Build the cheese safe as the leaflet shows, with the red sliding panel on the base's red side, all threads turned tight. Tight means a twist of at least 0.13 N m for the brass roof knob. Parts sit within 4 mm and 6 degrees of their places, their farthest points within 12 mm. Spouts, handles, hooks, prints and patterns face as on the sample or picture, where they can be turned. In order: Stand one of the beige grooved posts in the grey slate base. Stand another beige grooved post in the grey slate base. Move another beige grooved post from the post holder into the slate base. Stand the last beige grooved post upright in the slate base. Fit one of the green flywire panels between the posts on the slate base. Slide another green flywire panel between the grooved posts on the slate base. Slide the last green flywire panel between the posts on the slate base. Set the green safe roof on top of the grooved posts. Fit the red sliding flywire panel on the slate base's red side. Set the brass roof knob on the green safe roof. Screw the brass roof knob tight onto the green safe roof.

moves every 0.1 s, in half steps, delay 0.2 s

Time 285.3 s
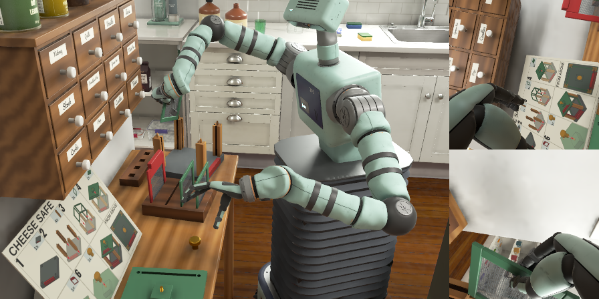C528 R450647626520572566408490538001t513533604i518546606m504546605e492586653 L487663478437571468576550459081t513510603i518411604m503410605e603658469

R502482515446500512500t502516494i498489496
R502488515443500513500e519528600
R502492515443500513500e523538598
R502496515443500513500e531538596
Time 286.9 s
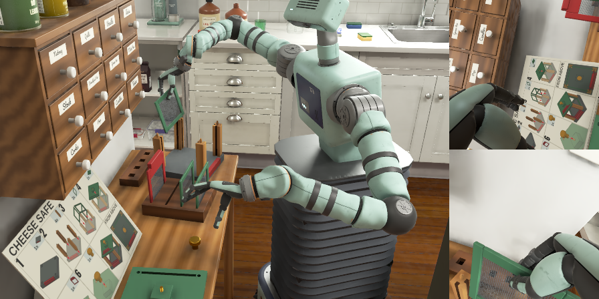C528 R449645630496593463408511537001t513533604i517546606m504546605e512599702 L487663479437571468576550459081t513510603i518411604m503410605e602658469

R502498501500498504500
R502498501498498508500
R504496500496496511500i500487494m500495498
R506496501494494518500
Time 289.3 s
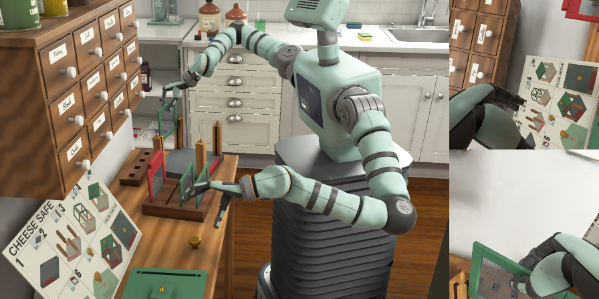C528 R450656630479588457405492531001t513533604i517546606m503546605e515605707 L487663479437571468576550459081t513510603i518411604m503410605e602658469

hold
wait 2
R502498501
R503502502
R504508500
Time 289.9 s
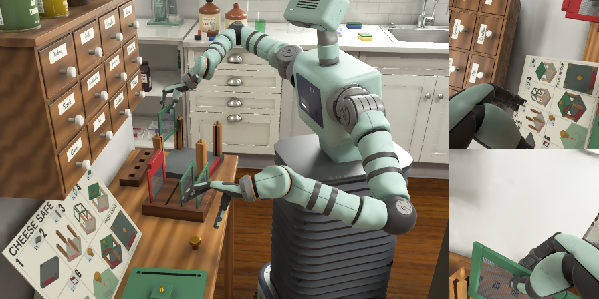C528 R450658630478588457405492531001t513533604i517546606m503546605e515606707 L487663479437571468576550459081t513510603i518411604m503410605e602658469

R504514500
R502520501
R502524501
R502526501
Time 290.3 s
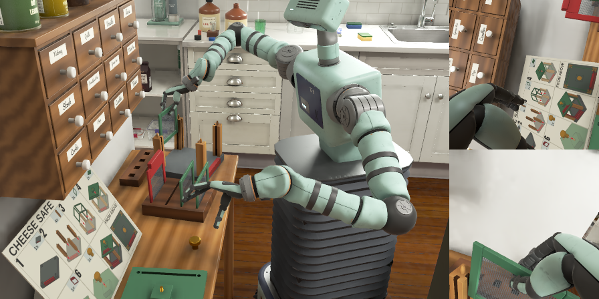C528 R450661630478588457405492531001t513533604i517546606m503546605e514607707 L487663479437571468576550459081t513510603i518411604m503410605e602658469

R502526501
R502520501
R503514499
hold
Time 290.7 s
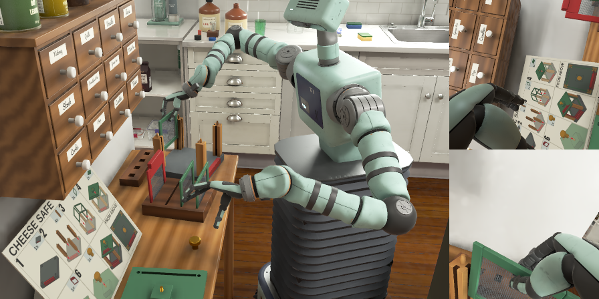C528 R450667630479588457405492531001t513533604i517546606m503546605e513610706 L487663479437571468576550459081t513510603i518411604m503410605e602658469

hold
hold
R502506501
R502516501e492504493
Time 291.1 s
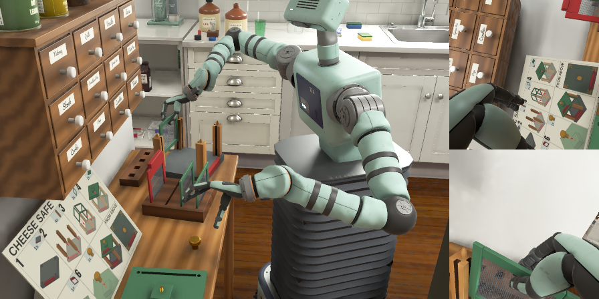C528 R450668630479588457405492531001t513533604i517546606m503546605e513611706 L487663479437571468576550459081t513510603i518411604m503410605e603658469

R502526501
R502532501
R502530501
R503524502
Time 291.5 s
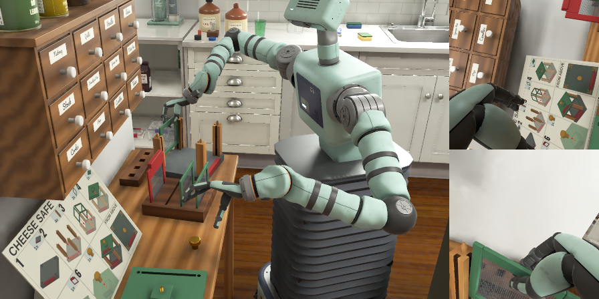C528 R450673630478588457405492531001t513533604i517546606m503546605e512613705 L487663479437571468576550459081t513510603i518411604m503410605e603658469

R503516502
R502510501
hold
hold
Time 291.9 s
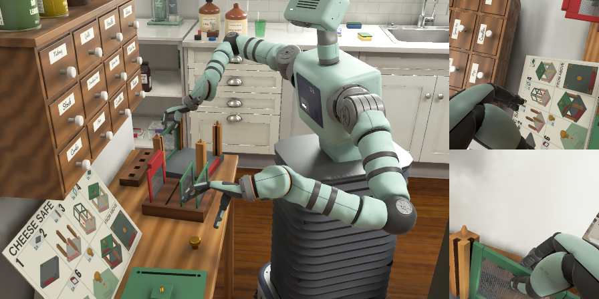C528 R450679630478587457405492531001t513533604i517546606m503546605e511616705 L487663479437571468576550459081t513510603i518411604m503410605e603658469

hold
Rt501512495i500490496m500497498
R502498501t500504499i500497499m500499500
Rt500499500i500501500m500501500
R502496501t500499500i500501500m500501500
Rt500498500i500502500m500502500
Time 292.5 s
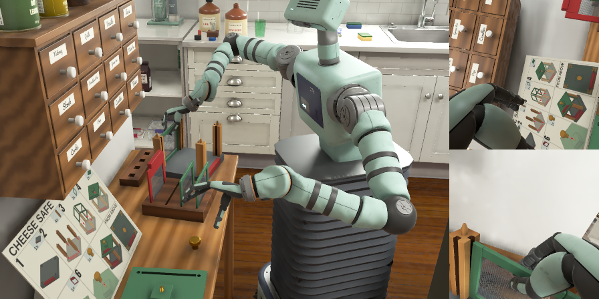C528 R450679630479588457405492531003t512531605i517548606m503547605e511616705 L487663479437571468576550459081t513510603i518411604m503410605e602658469

Rt500498500i500502500m500503500
R503496507t500495500i499506500m500506500
R506494513503500499500t500490500i500511500m500511500
R510494522505500496500t500485500i500515500m500515500
R510494529506502494500t500486500i501513499m500513500
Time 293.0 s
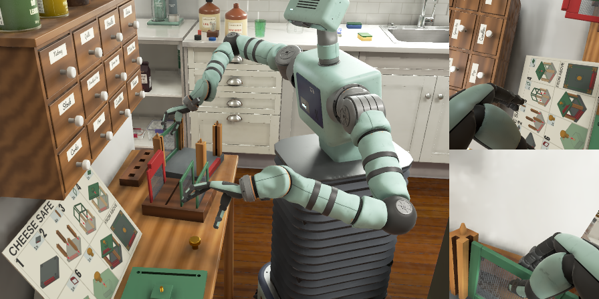C528 R450679631479588458405492531015t512526605i517554606m503554605e512615705 L487663479437571468576550459081t513510603i518411604m503410605e603658469

R513492533506502494500
R513492536507502492500
R513492536507502492500i500501500
R513494536507502492500
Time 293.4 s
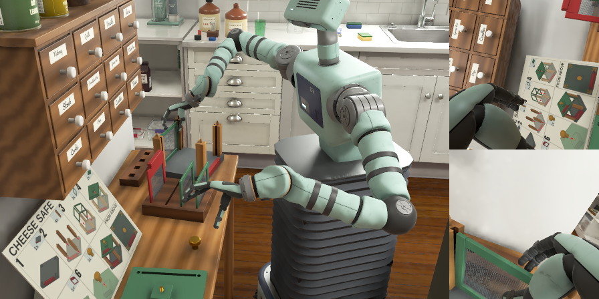C528 R453678638483591462405495532040t512513605i517566605m503566605e516611708 L487663479437571468576550459081t513510603i518411604m503410605e603658469

R513494536507502492500
R514494532506500494500
R509494524503500495500
R507496516502502497500
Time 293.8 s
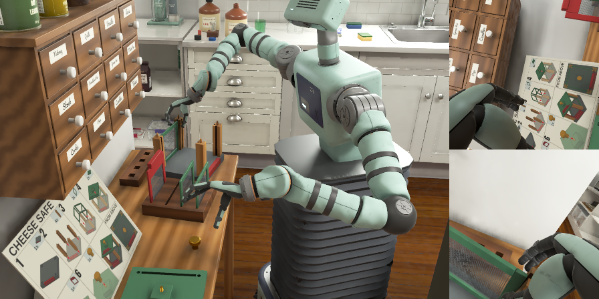C528 R456677646487593467405498532041t512512605i517566605m503566605e521607711 L487663479437571468576550459081t513510603i518411604m503410605e603658469

R505496508
hold
hold
hold
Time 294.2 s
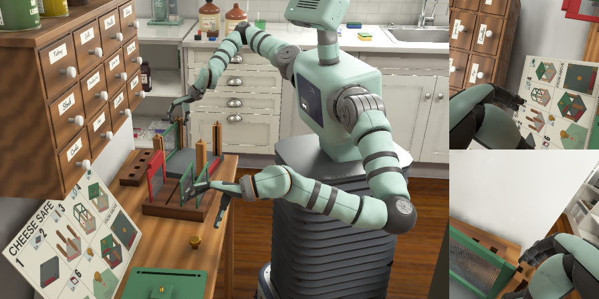C528 R457677648488594468406500533041t512512605i517566605m503566605e522606712 L487663479437571468576550459081t513510603i518411604m503410605e602658469

hold
hold
R501498498
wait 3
Rt501506500i500495500m500495500
hold
R503498502i500495500m500495500
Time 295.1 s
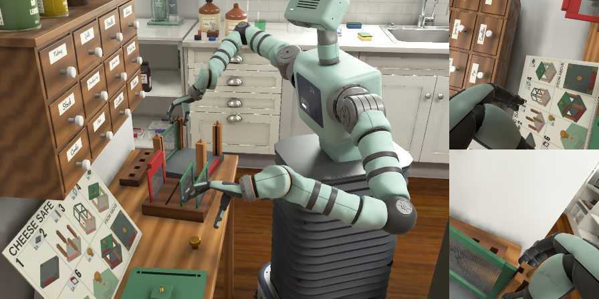C528 R456677648488594468406500533037t512515605i517564605m503564605e522607712 L487663479437571468576550459081t513510603i518411604m503410605e602658469

Rt500505500i500496500m500495500
R502496501t500504500i500496500m500495500
Rt500504500i500496500m500495500
Rt500505500i500496500m500501500
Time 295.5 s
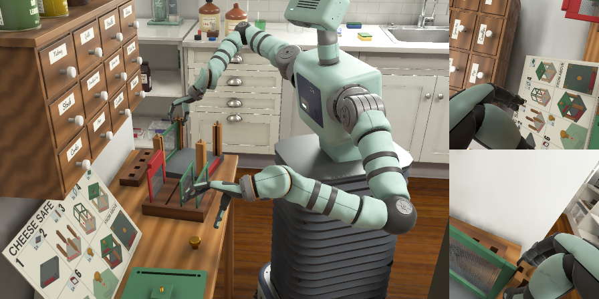C528 R457677648488594468406500533027t513520605i517560605m503559605e522607712 L487663479437571468576550459081t513510603i518411604m503410605e602658469

Rt500501500i501500500m500499500
Rt500510498i500495499m500497499
Rt501518494i500489497m501493498
Rt502523492i499485496m501492497
hold
Rt502522492i499485495m500490497
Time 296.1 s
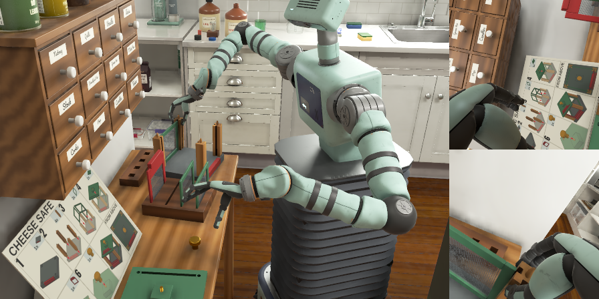C528 R456677648488594468406500533022t513523604i518557605m504558605e522607712 L487663479437571468576550459081t513510603i518411604m503410605e602658469

Rm500491497
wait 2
R502498501
R502502501
R501504498
R500506496
R500508493
R500508493
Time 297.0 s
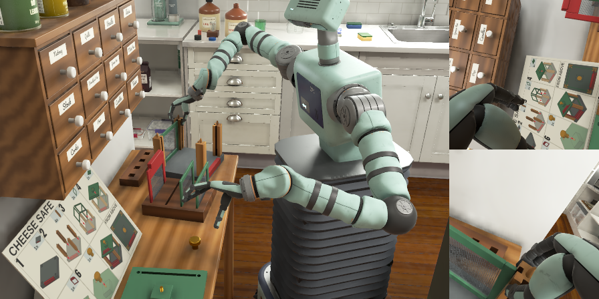C528 R456677648488594467406499533022t513522604i517557605m504557605e521607712 L487663479437571468576550459081t513510603i518411604m503410605e602658469

R500508496
R501506498
R502504501
R502500501
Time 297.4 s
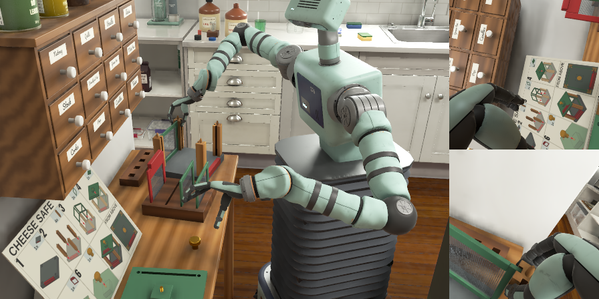C528 R456677646488594467406499533022t513522604i517557605m504557605e520608711 L487663479437571468576550459081t513510603i518411604m503410605e602658469

R502498501
hold
hold
R502498504
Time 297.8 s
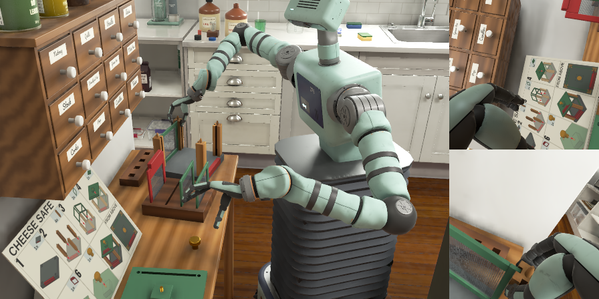C528 R456677646488594467406500533022t513522604i517557605m504557605e520608711 L487663479437571468576550459081t513510603i518411604m503410605e602658469

R501498505
hold
hold
hold
Rt501512497i500493498m500496499
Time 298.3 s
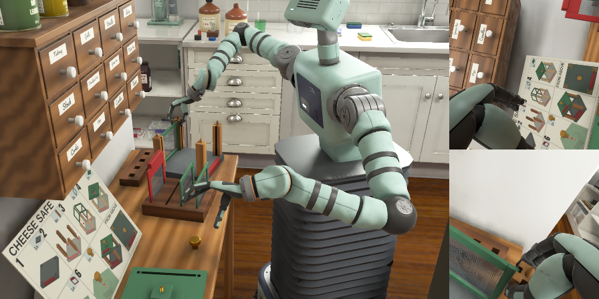C528 R456677647488594468406500533025t513520604i517558605m503558605e521607711 L487663479437571468576550459081t513510603i518411604m503410605e602658469

R502496501t500499500i500499500m500499500
Ri500501500m500501500
R500496500t500499500i500501500m500502500
Rt500499500i500502500m500502500
Rt500498500i500503500m500503500
R500496493t500491500i500508500m500508500
R497496482t500492500i500506500m500506500
R491496469t500495500i500505500
R484496456m500502500
